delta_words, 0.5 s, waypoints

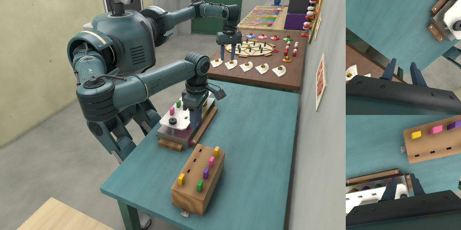R 55 474 650, -1 100 2, -44 1 -90, 36. L 248 434 1118, 0 100 1, -100 0 -4, 38. Base. Camera 627, -3 57 82, 100 5 0

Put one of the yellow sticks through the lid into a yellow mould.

R right 59 down 16 near 90 tipaway 0 L right 1 up 1 tipaway 0
